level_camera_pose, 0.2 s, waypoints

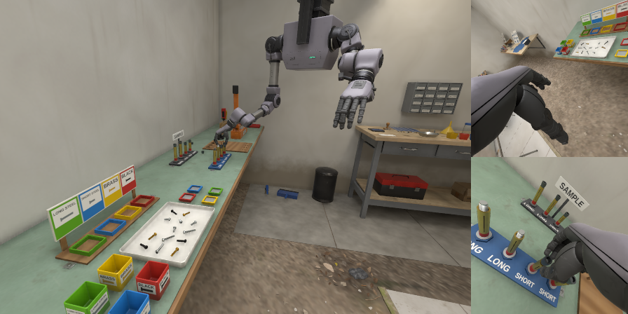R -81 373 1397, 1 100 1, -99 1 14, 24, tips 15 27 125, 22 66 126, 5 66 125, -11 40 65, -27 38 58. L 366 111 739, 0 100 0, 66 0 75, 96, tips 15 12 123, 26 -105 124, 5 -106 125, -16 -106 122, -40 -102 103. Base. Camera 464, 1 31 95, 100 -2 0
R480593599501600501401501514024t500500500i500500500m500500500r500500500l500500500 L591528435500600500566500575096t500500500i500500500m500500500r500500500l500500500 B500500500

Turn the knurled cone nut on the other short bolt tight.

R480593599501600500426500433025m500499500
